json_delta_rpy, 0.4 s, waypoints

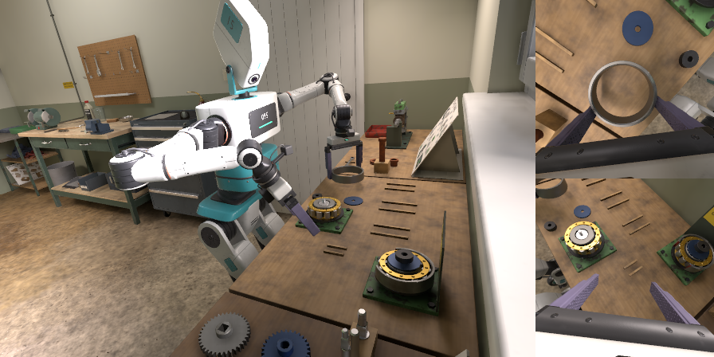R 416 -304 916, 33 37 -87, 75 -67 0, 119. L 378 222 853, 0 0 -100, -70 -71 0, 128. Base. Camera 755 -1019 1363, -49 79 -36, 87 48 -12

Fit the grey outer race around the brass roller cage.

{"right": {"position": {"x": -0.3, "y": 0.1, "z": 0.0}}, "left": {"position": {"x": 1.5, "y": -147.7, "z": 44.3}, "rotation": {"roll": -0.1, "pitch": -0.3, "yaw": -0.1}, "grip": 0.92}}
